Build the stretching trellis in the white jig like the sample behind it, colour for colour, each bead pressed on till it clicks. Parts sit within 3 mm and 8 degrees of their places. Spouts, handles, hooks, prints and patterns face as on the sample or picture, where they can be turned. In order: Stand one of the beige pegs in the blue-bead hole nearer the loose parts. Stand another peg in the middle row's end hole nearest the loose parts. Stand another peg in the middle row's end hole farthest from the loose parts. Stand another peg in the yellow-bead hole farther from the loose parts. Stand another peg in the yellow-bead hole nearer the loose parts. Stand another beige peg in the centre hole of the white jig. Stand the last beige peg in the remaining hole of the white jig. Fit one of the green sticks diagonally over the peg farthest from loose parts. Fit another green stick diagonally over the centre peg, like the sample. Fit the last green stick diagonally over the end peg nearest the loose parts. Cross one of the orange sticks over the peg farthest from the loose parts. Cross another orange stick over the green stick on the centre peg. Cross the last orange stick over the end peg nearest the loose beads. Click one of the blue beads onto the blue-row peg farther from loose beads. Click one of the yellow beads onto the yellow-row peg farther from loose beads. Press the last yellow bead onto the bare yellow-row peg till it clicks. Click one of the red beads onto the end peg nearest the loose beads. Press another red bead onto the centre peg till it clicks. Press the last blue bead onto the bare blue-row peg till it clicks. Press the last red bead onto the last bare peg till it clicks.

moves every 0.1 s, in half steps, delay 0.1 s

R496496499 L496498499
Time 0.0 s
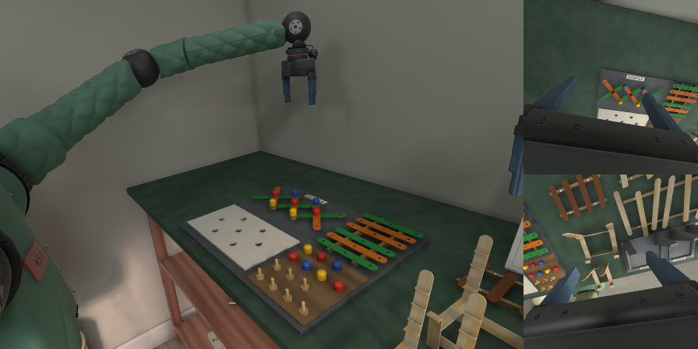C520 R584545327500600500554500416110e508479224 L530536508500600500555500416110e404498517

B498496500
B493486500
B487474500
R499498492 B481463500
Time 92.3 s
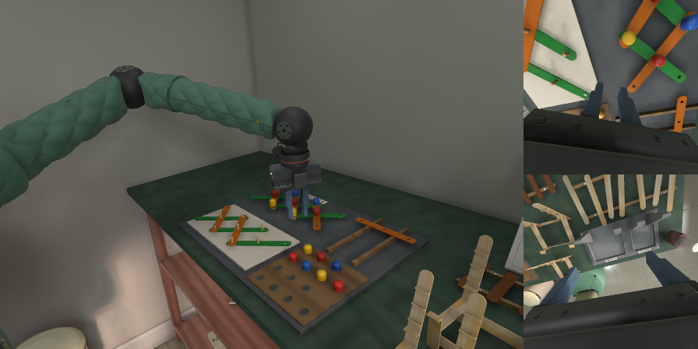C520 R588545286500600500554500416110e512478185 L522592424500600500597500523025e413510479

L596498484500478498500
L594500486500478500500
L594500486500478500500
L594500486500478498500e589514444
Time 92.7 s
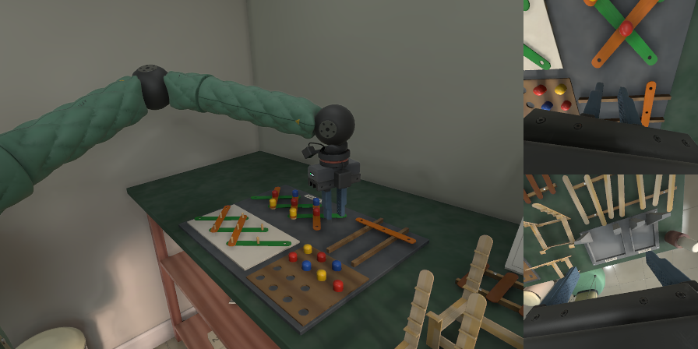C520 R588545286500600500554500416110e512478185 L543592420499600500592501539025e432512469

L594502484500478498500
L581512488500478498500
L561528490500478498500
L535528496500482498500
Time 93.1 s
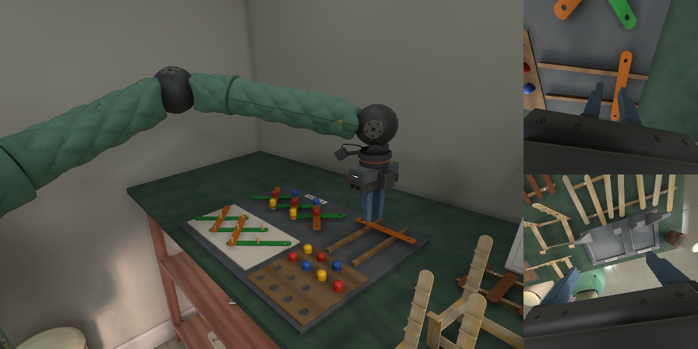C520 R588545286500600500554500416110e512478185 L563595417499600500584501554025e447516459

L510512500
L500498502
hold
hold
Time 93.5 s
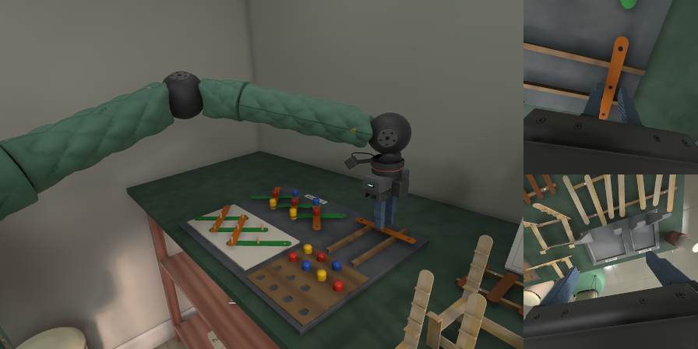C520 R588545287500600500554500416110e512478184 L566598416500600500581500559025e448517458

L498502500
L498510500
L496512501
L496512501
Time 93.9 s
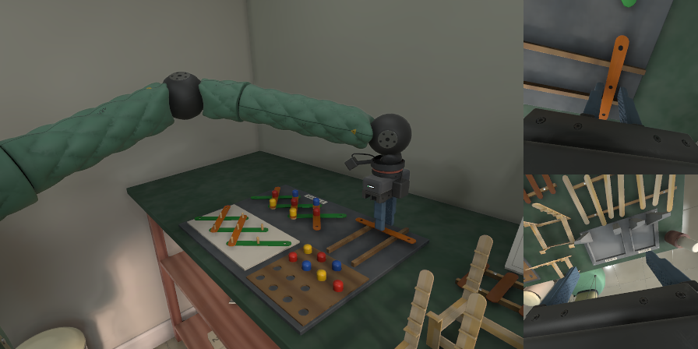C520 R588545286500600500554500416110e512478184 L566600416500600500581500559025e448518458

L498508502
L498502500
hold
hold
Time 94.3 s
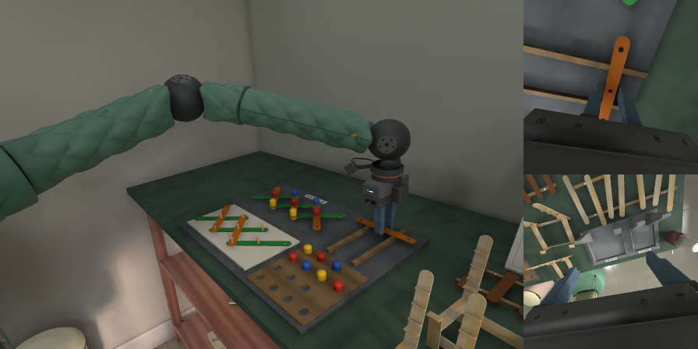C520 R588545286500600500554500416110e512478184 L566602416500600500581500559025e449519458

L498496500500498498475
hold
L496498501500500500500
L496498501
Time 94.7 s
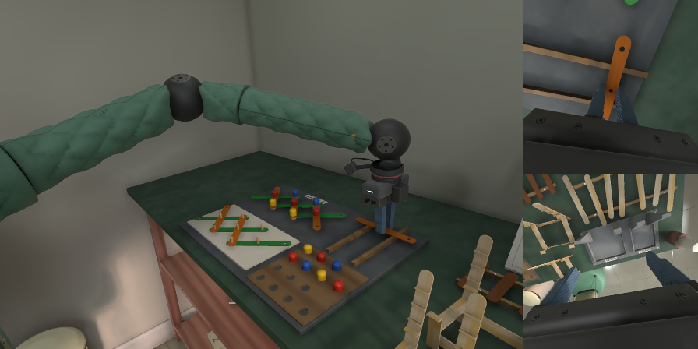C520 R588545286500600500554500416110e512478184 L566601416500600500581500559017e448518458

hold
L498484500
L498462500
L480452499500508500500
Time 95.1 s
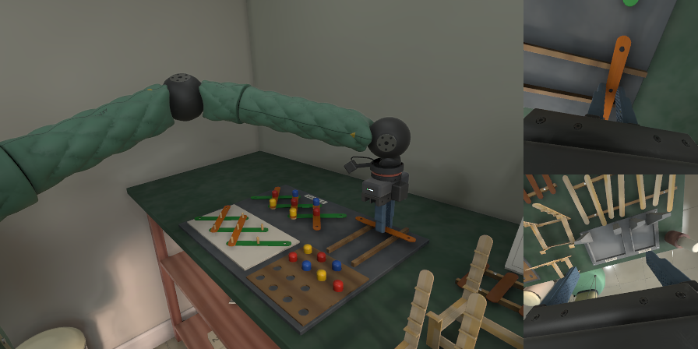C520 R588545287500600500554500416110e512478184 L566598416500600500581500559017e448517458

L449460499500520500500e475480516
L421472499500528500500
L399484495500528500500
L389492495500528500500
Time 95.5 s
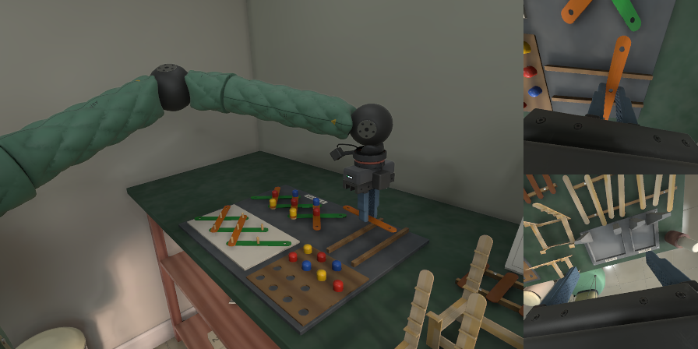C520 R588545286500600500554500416110e512478184 L551592416501600500590499543017e436511466

L389496495500530502500
L387498495500530502500e432498541
L390498493500528502500e433498537
L385498494500530502500e428506538
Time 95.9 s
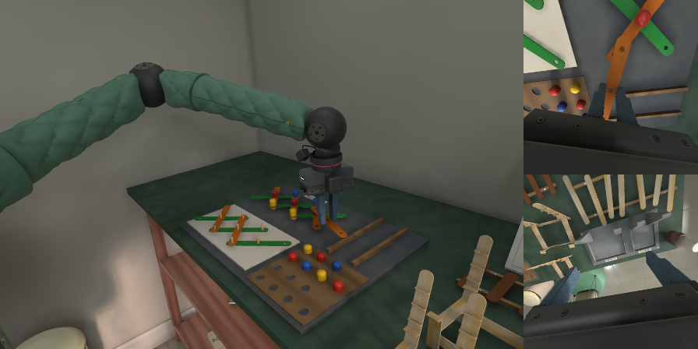C520 R588545286500600500554500416110e512478184 L527592415501600501597499523017e419509476

L385500494500530502500e429508536
L389502495500528502500e429508532
L385504494500530502500e428510530
L399514495500530502500e436518528
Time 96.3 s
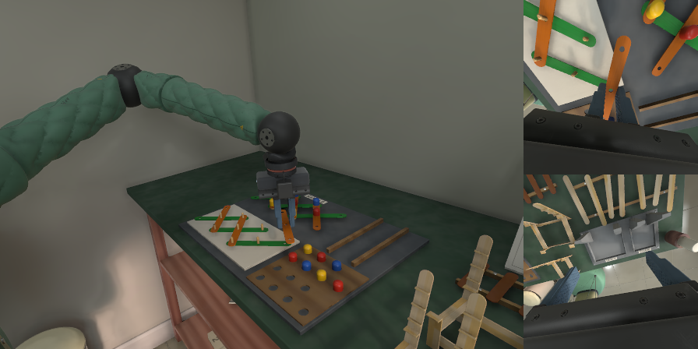C520 R588545286500600500554500416110e512479185 L502593414501600501600499500017e400510484

L425522497500528500500e458522519
L456522498500520502500e482520511
L482510499500510502500e499510504
hold
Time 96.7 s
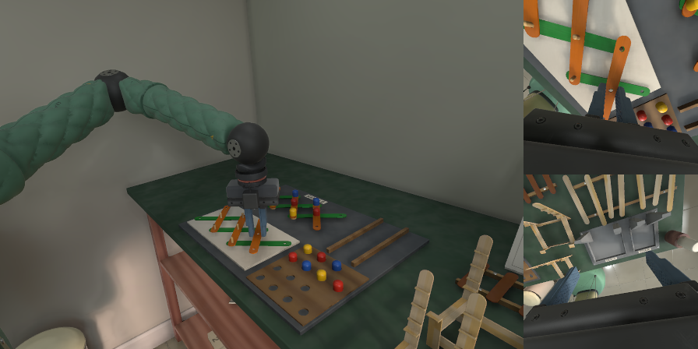C520 R588545286500600500554500416110e513479185 L492597414500600501599500485017e393512487

hold
hold
L496500499
L498502500498500498500
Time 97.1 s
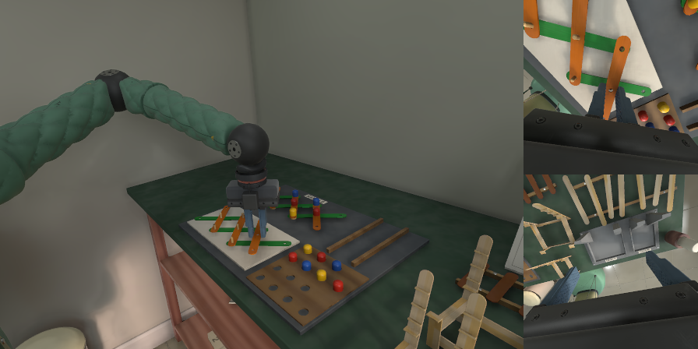C520 R588545286500600500554500416110e513479185 L492597413500600501599500485017e393512487

L498506500
L498508500
L498508500
L498508500
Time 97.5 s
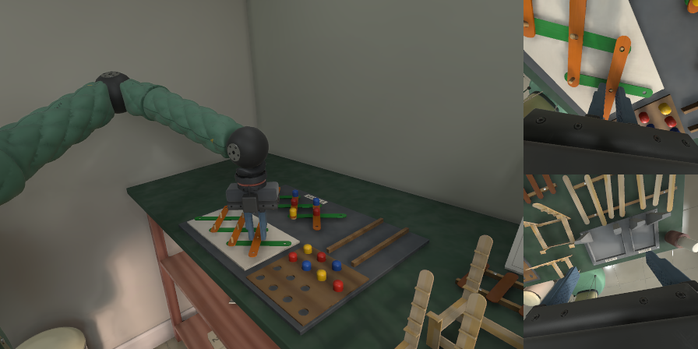C520 R588545286500600500554500416110e513479185 L492599413501600500599499485017e394514488

L498508500
L498508502
L498508502
hold
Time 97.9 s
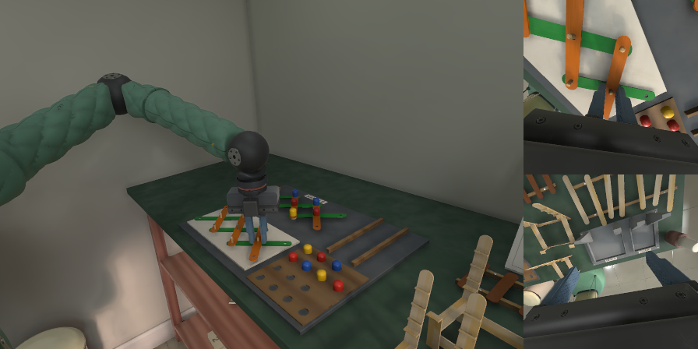C520 R588545286500600500554500416110e513479185 L492601413501600500599499485017e394515488

hold
hold
L496498499500500500510
L496498499500500500509
hold
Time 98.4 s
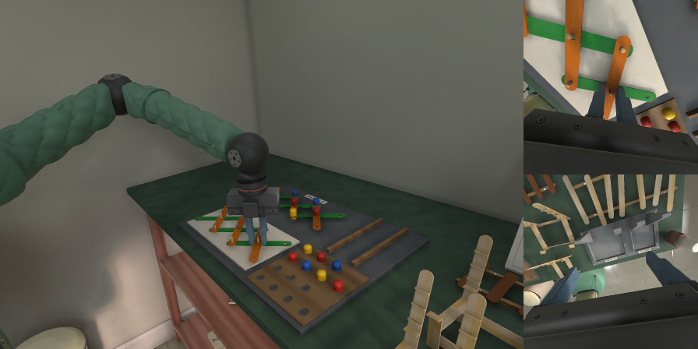C520 R588545286500600500554500416110e512479185 L492602413501600500599499485026e394515488

hold
L498490500
L498470500
L505456495
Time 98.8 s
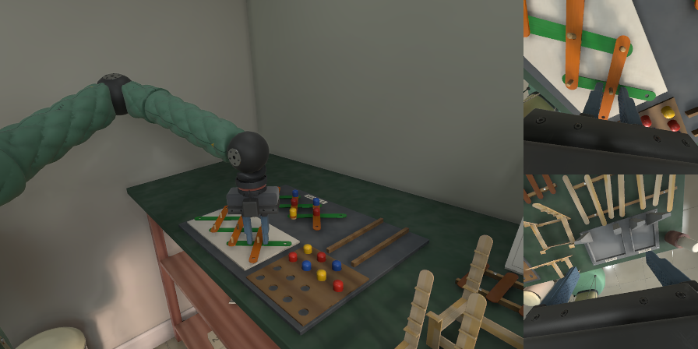C520 R588545286500600500554500416110e513479185 L492599413501600500599499485026e394514488

L520460479e536476482
L539476460
L559488443
L568494433
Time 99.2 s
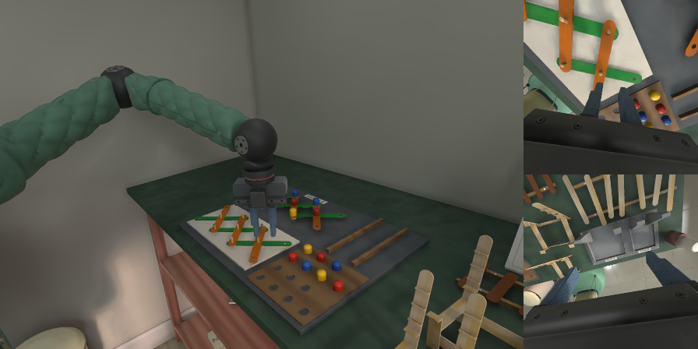C520 R588545286500600500554500416110e513479185 L500593405500600500599500485026e404510483

L571498429e606494451
L564504434500500500500
L550514448
L532520465
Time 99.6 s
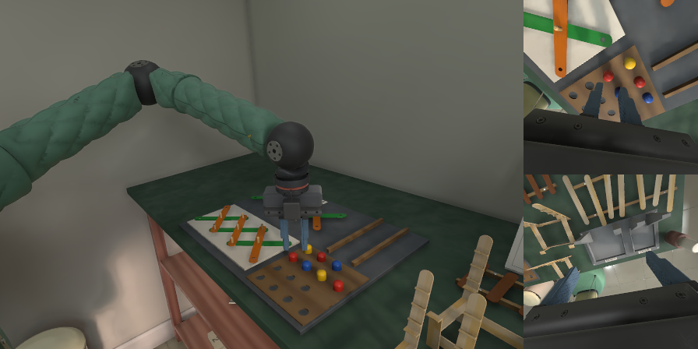C520 R588545286500600500554500416110e512478185 L514595391500600500599500485026e424509473

L515512484
hold
hold
hold
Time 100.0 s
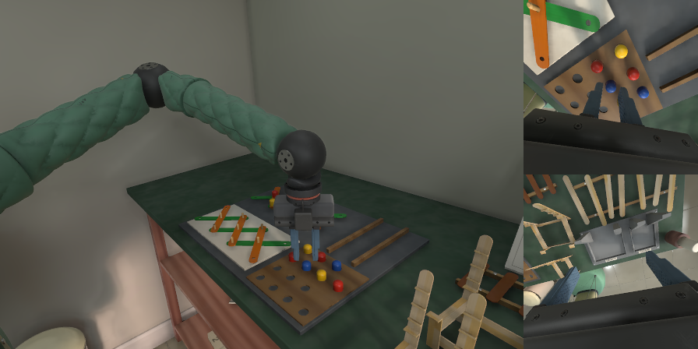C520 R588545287500600500554500416110e512478185 L516597389500600500599500485026e427510472

L498504500
L498512500
L498520500
L498522502
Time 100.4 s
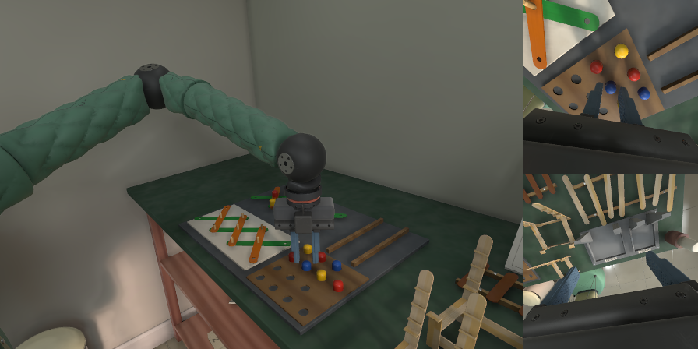C520 R588545286500600500554500416110e512478185 L517600388500600500599500485026e427512472

L498514502
hold
hold
L496496499500500500474
hold
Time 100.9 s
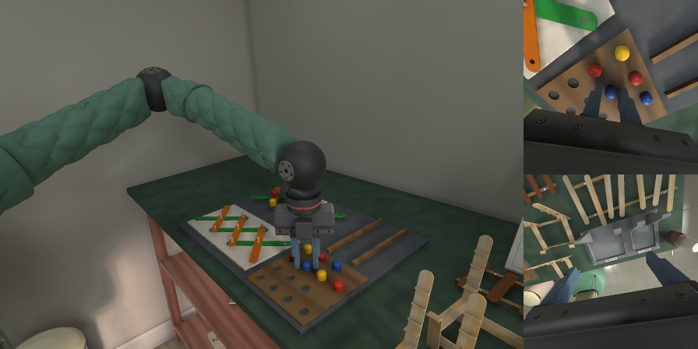C520 R588545286500600500554500416110e512478185 L517602388500600500599500485026e428513472

hold
hold
L498492500
L498468500e501486496
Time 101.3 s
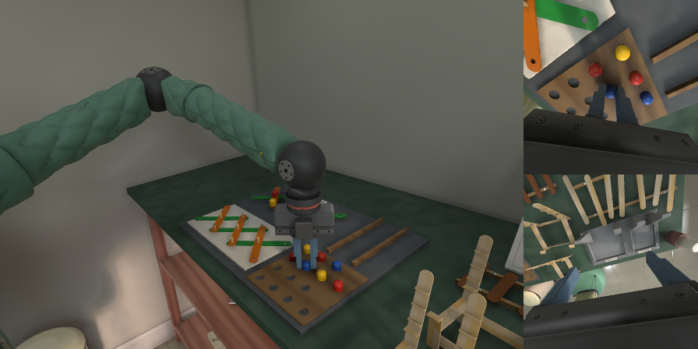C520 R588545286500600500554500416110e512478185 L517602388500600500599500485017e428513472

L495442505
L484444524
L470464546
L456482567e440502532
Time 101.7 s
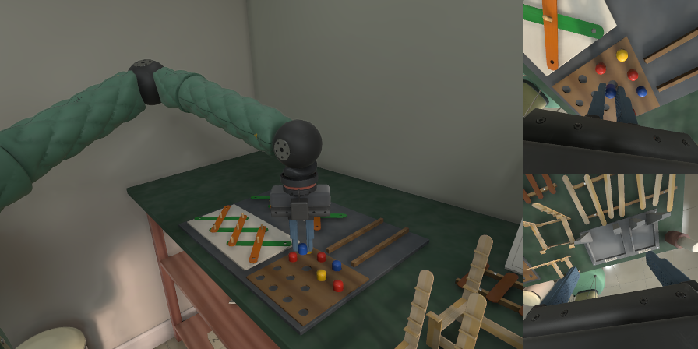C520 R588545286500600500554500416110e512478185 L513592394500600500599500485017e420508475

L448490580
L445492586
L442496587
L445498584e422516531
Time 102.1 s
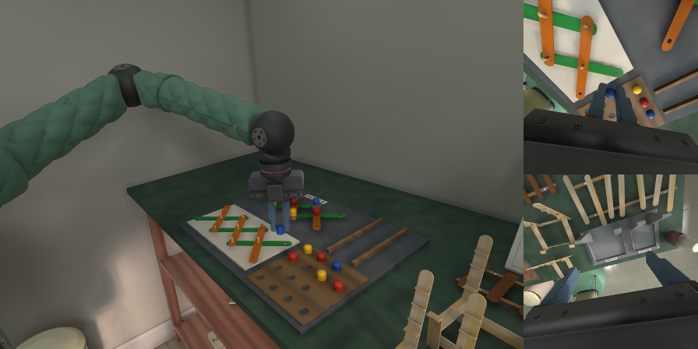C520 R588545287500600500554500416110e512478185 L502590412500600500599500485017e401510484

L444498588e418514528
L445498586e421518525
L444500588e417522524
L444502588e419526521
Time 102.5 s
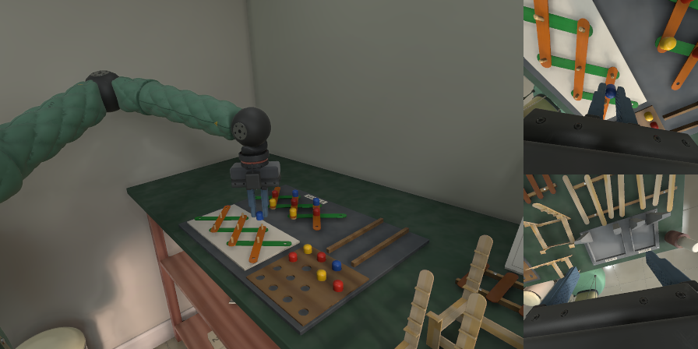C520 R588545286500600500554500416110e512479184 L491591431500600500599500485017e381513490

L447506584e424526517
L456514566e445524511
L468520547e464522508
L484514524
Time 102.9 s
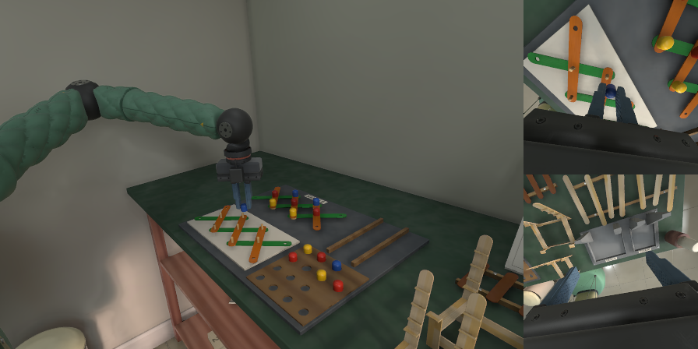C520 R588545286500600500554500416110e512479184 L482594446500600500599500485017e366518493

hold
L498498500
L498498500
hold
L498500500
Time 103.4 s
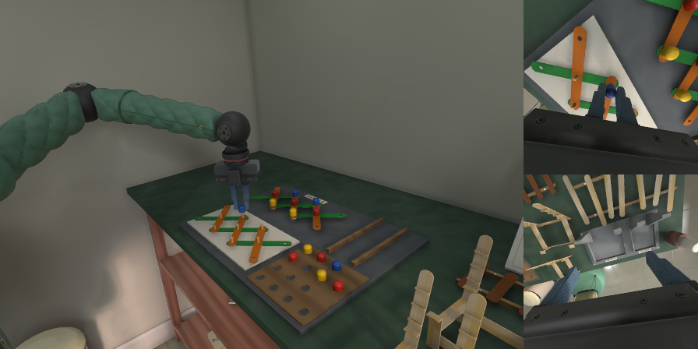C520 R588545286500600500554500416110e513479185 L481595447500600500599500485017e365519494

L498504502
L498508502
L498508502
L498508500
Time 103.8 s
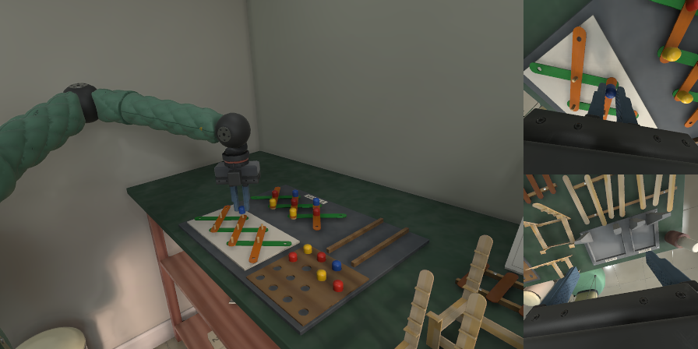C520 R588545286500600500554500416110e513479185 L481596447500600500599500485017e365520494

L498508500
L498510500
L498510500
L498510500
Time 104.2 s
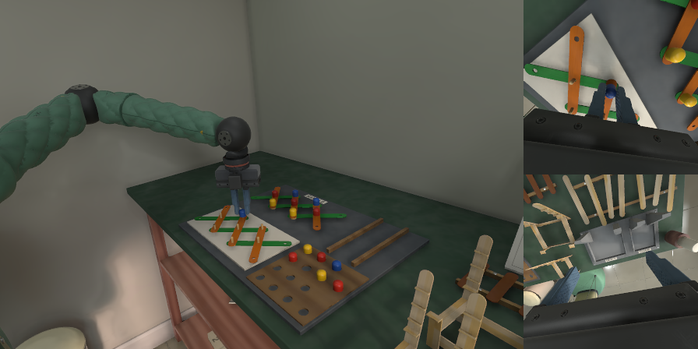C520 R588545286500600500554500416110e513479185 L481599447500600500599500485017e366521494

L498510500
L498514502
L496518501
hold
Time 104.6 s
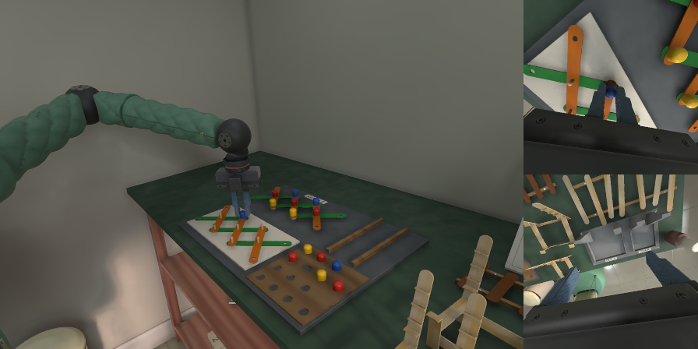C520 R588545286500600500554500416110e513479185 L481599447500600500599500485017e366521494

L498498502
hold
hold
hold
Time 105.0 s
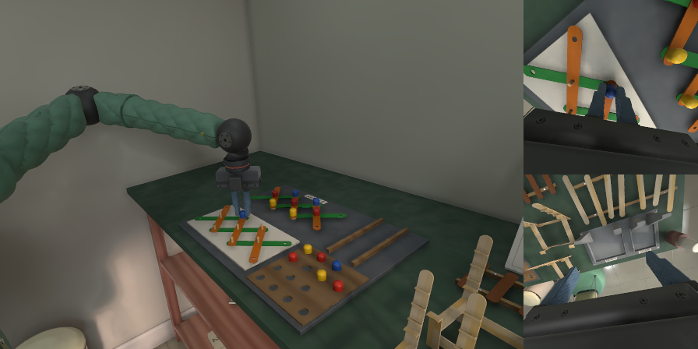C520 R588545287500600500554500416110e513479185 L481599447500600500599500485017e366521494

hold
hold
L496500499500500500510
L496500499500500500509
